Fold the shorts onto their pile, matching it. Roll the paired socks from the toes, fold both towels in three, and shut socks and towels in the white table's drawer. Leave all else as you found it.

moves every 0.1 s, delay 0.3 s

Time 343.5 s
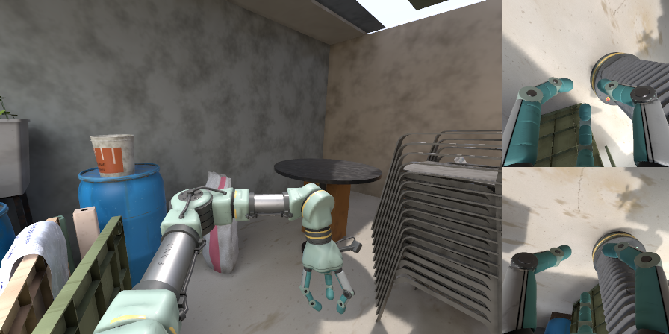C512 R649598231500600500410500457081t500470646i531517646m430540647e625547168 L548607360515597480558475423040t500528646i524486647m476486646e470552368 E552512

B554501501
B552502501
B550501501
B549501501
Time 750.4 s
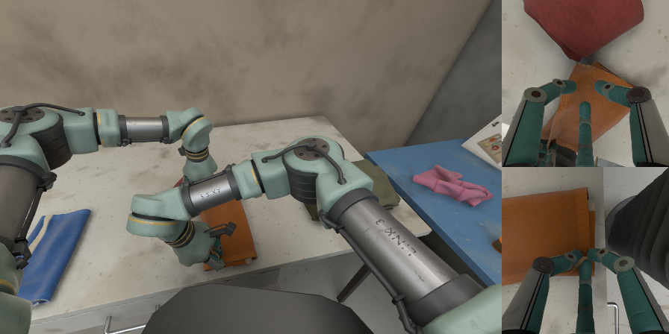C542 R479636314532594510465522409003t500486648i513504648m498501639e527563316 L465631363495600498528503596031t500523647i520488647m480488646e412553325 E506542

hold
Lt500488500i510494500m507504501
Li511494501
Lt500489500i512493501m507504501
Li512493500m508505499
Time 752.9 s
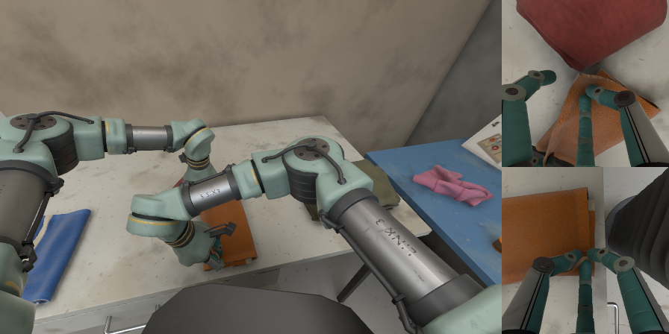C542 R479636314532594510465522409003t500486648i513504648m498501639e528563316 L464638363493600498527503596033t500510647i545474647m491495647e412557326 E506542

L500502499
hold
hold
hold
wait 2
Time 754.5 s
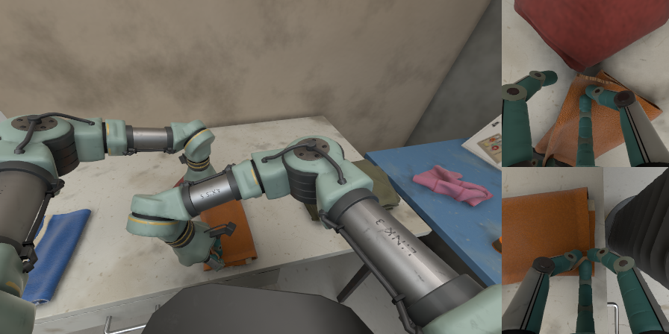C542 R479636314532594510465522409003t500486648i513504648m498501639e528563316 L464639363493600498527503596028t500509647i540477647m491495647e412558326 E506542

Li485509496
Li487508497
Li488507497
Li489507497
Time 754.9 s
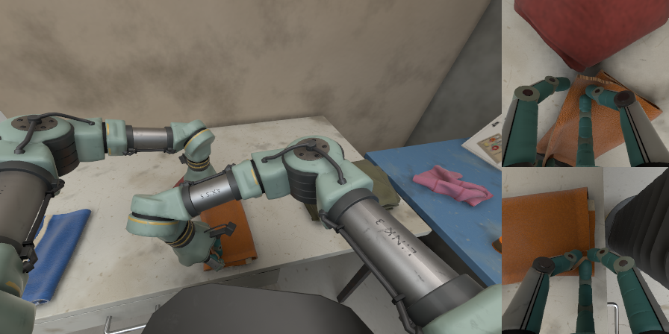C542 R479636314532594510465522409003t500486648i513504648m498501639e528563316 L464639363493600498527503596015t500509647i523486646m491495647e412558326 E506542

Li489506496
Li489506496
Li489506495
Li489506495
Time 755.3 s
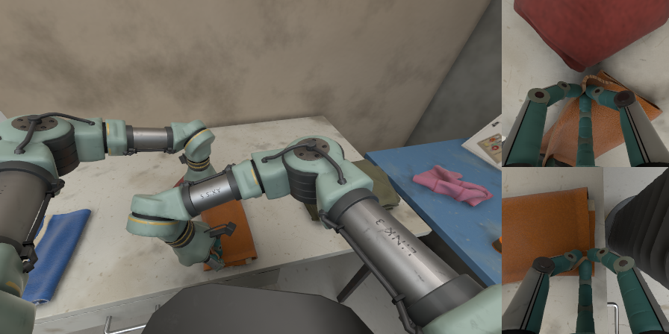C542 R479636314532594510465522409003t500486648i513504648m498501639e528563316 L464639363493600498527503596005t500509647i510494642m491495647e412558326 E506542

Li488507494
Li489506494
hold
hold
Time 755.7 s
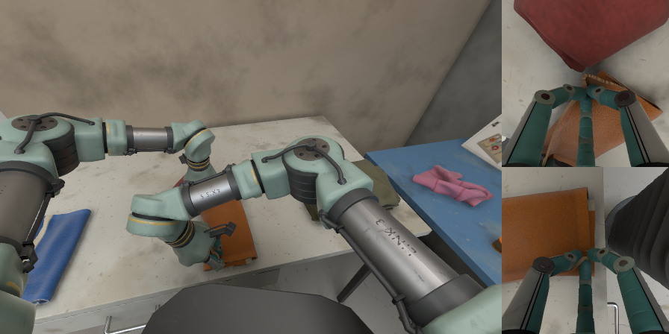C542 R479636314532594510465522409003t500486648i513504648m498501639e528563316 L464639363493600498527503596003t500511647i506497642m490496647e412558326 E506542

R502497500 L503496500
R503495500500500501500 L505493501
R504492501499500502500 L508488502
R505490502499499503500 L510485503
R506488502498499504500 L511483504
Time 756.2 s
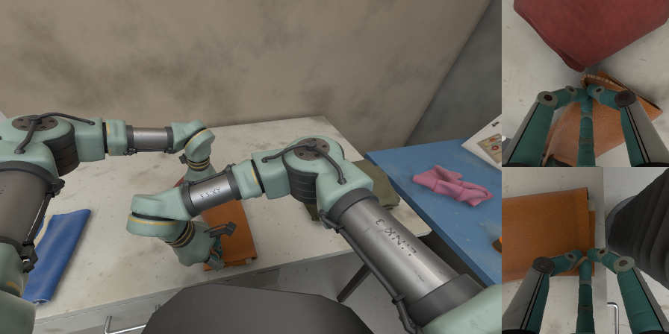C542 R479636314532594510465522409003t500486648i513504648m498501639e528563316 L464638363493600498527504596002t500511648i503497641m489496648e413557326 E506542

R506488502498499504500 L511483504
R505490501 L509484503
R504492501499499503500 L507487502
L505491501
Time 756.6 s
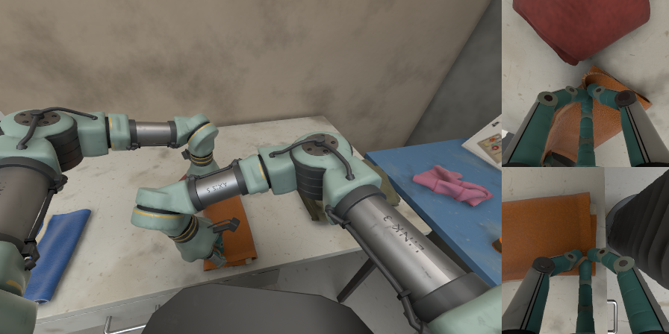C542 R480633314529595509465520408003t500486648i513504648m498501639e530562317 L467635364494600498527503596002t500511648i502497641m489496648e415556326 E506542

hold
hold
hold
hold
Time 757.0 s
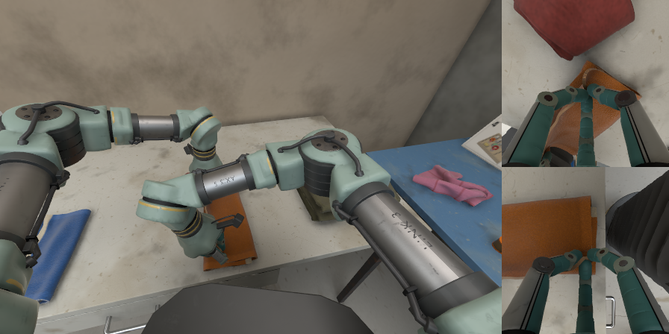C542 R481631315527596508466518408003t500486648i513504648m498501639e534561318 L468631365494600498527503596002t500512648i502497641m489496648e416553327 E506542

R504495500 L505494500
R508491501500500501500e513499503 L509490501501500499500
R513487503499500503500 L515485503501500498500
R517485504499499504500 L520482504501500497500
R520482505498499504500 L524479506501500497500
R522482505498499504500 L526478506501500496500
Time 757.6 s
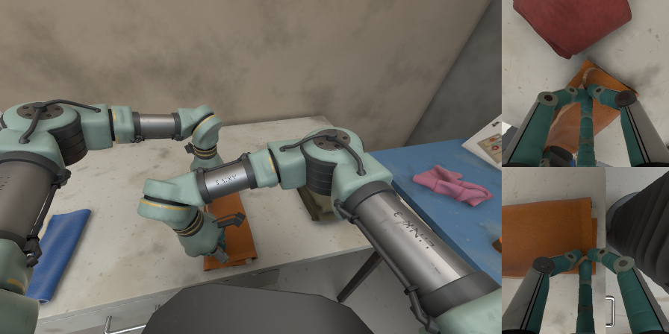C542 R483629315526596508465517408003t500486648i513504648m498501639e537560319 L470629366494600499527503596002t500512648i502497641m489496648e418552328 E506542

R522483505498499504500 L527479506501500496500
R523484505498499504500 L527481507
R523486505499499504500 L529483507501500497500
R523487505499499504500 L530485507501500497500
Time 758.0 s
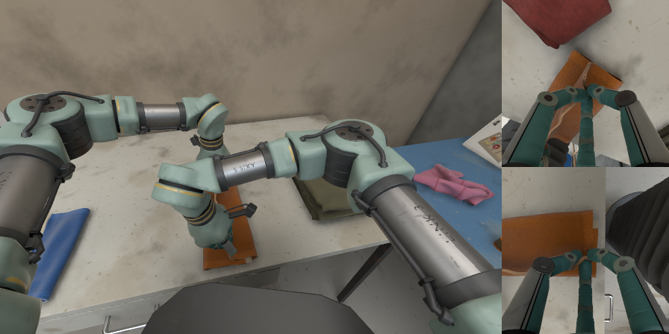C542 R488624317522597507466514407003t500486648i513504648m498501639e545557320 L477623367498600499527501596002t500512648i502497641m489496648e422549329 E506542

R525489505499499504500 L532487507501500497500
R525489504498499504500 L533488508501500497500
R525490504 L533490508501500497500
R524492504499499503500 L532491508501500497500
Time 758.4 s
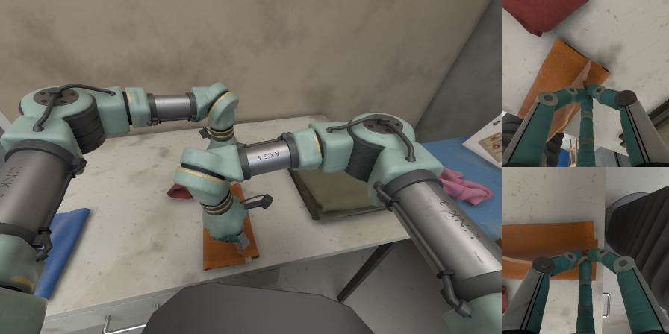C542 R495620319517598506466511407003t500486648i513504648m498501639e555555321 L486618370501600500527500596002t500512648i502497641m489496648e429548330 E506542

R520493504 L527493506
R516495503499500502500 L522494504
R510496501 L514496502
L507497501500500499500
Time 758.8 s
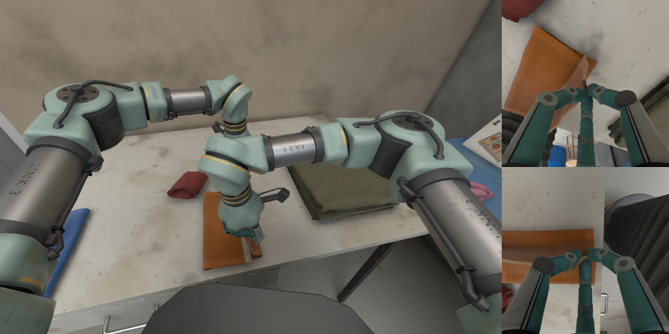C542 R502617320514599504467509406003t500486648i513504648m498501639e564554320 L495615373504600501527498596002t500512648i502497641m489496648e437547332 E506542

R502498499
L501498499
hold
hold
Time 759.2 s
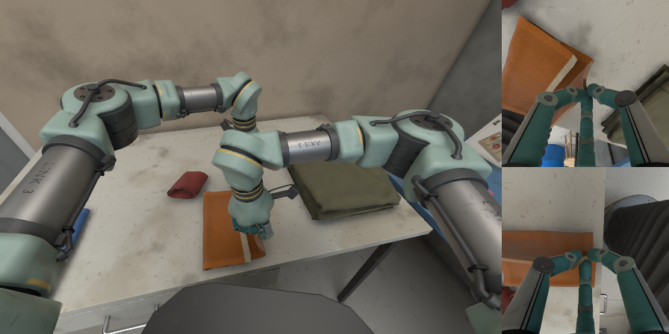C542 R505616321512599504466507406003t500486648i513504648m498501639e567553320 L500614374505600501527498596002t500512648i502497641m489496648e440547332 E506542

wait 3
R497500498501500500500 L496500498
R493501496501500499500 L491501497501500499500
R487504494501500498500 L485503495501500498500
R483505493501500497500 L481505494501500496500
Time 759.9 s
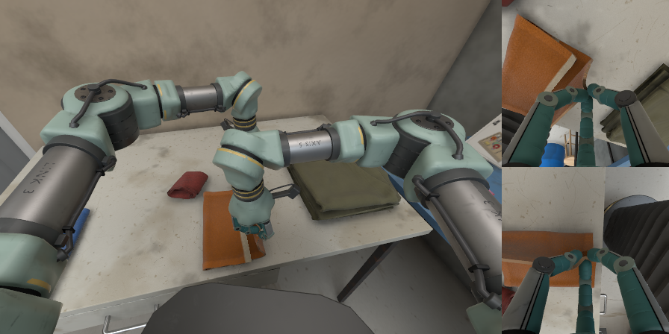C542 R505616321512599503466507406003t500486648i513504648m498501639e567553320 L500614374505600501527498596002t500512648i502497641m489496648e440547332 E506542

R480507493502501496500 L478507493501500496500
R479507493502501496500 L477508493501500495500
R479508493502501496500 L477508493501500496500
R480508492502501496500 L477509493501500495500
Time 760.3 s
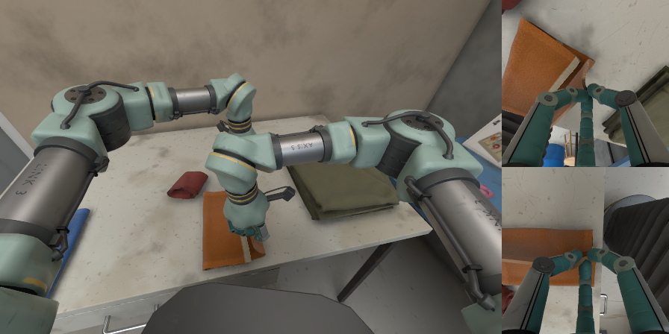C542 R501618320514599504466509406003t500486648i513504648m498501639e561554320 L496615373508600502527496596002t500512648i502497641m489496648e433549331 E506542

R481510492502501496500 L478510493501500495500
R482511493502501496500 L478511493501500495500
R483513493502501496500 L478513493501500495500
R483514493502501495500 L478515493501500494500
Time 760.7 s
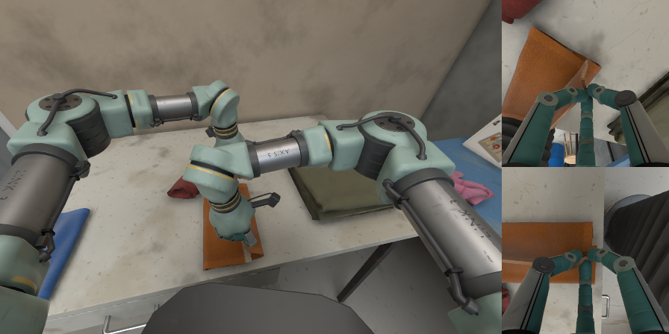C542 R495620318519598506466512407003t500486648i513504648m499501639e552555320 L489619371513599503527494596002t500512648i502497641m488496648e423552329 E506542

R483515493502501495500 L478517493502500494500
R482516493502501495500 L478518493502500493500
R482516494502501496500 L479518493502500494500
R484517494502501496500 L480518494501500494500
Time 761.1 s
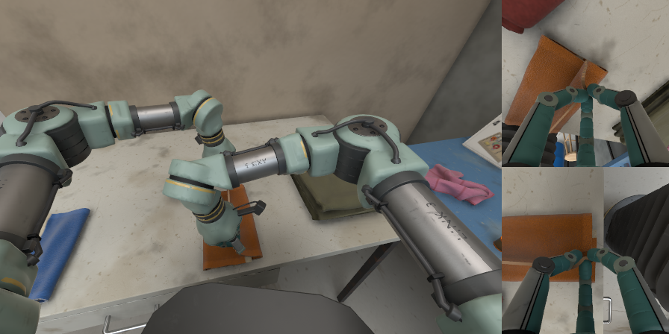C542 R490625317524597508466516407003t500486648i513504648m499501639e543557320 L482623370519598504526491596002t500512648i502497641m488496648e413556326 E506542

R486515495502501496500 L482517494501500494500
R488514495502501496500 L484516495501500495500
R490511496 L487512496501500496500
R492509496502501498500 L491510496501500497500
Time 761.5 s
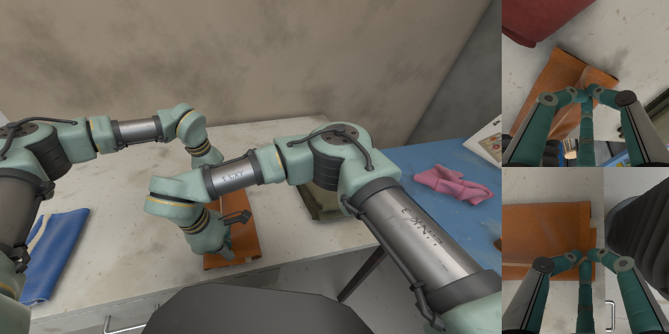C542 R484630315529595509465519408003t500486648i513504648m499501638e534560318 L476629368525597505526488596002t500512648i502497641m488496648e405562322 E506542

L494505497
hold
R500500498500500500500
hold
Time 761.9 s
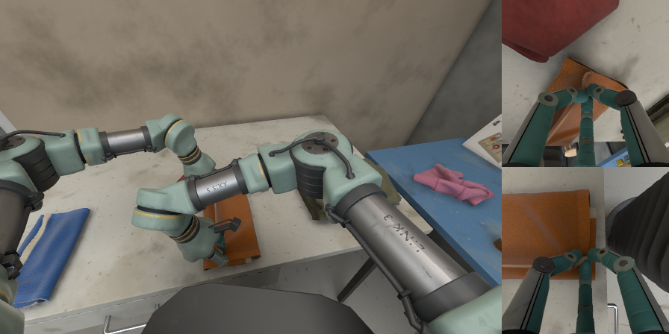C542 R481634314532594510465522409003t500486648i513504648m499501638e529561317 L472633367529595506525486596003t500512648i502497641m488496648e401565319 E506542

R501499499
hold
L500499499
R499499499 L499499499
R498499498 L497500498
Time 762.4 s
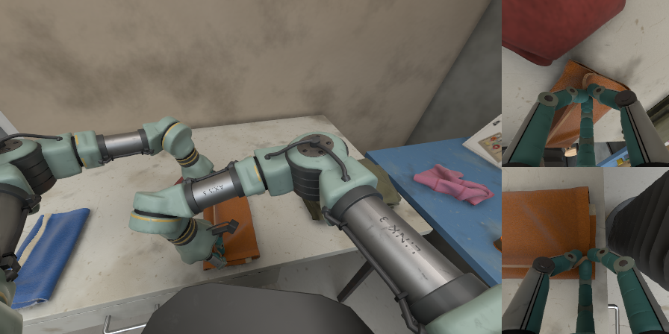C542 R481635314533594510465522409003t500486648i513504648m499501638e529562317 L471634367530595506525486596003t500512648i502497641m488496648e400565319 E506542

R496499497 L495501498
R495499497 L493501497
R494499497 L493501497
R495499498 L495500497
R497499498 L497500498
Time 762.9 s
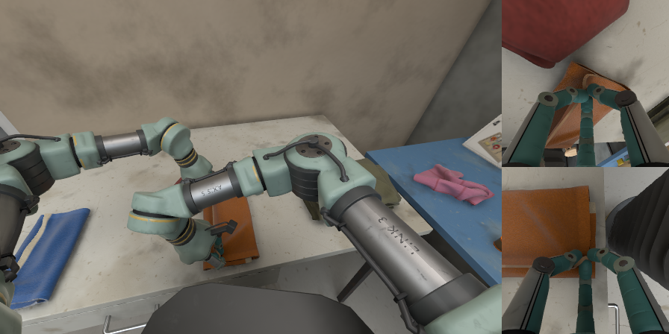C542 R479635314533594510465522409003t500486648i513504648m499501638e528562316 L470634367530595506525486596003t500512648i502497641m488496648e399566318 E506542

hold
hold
hold
R500499498t500498498i501504498m487508509 L500498498t500503499i512495507m499496499
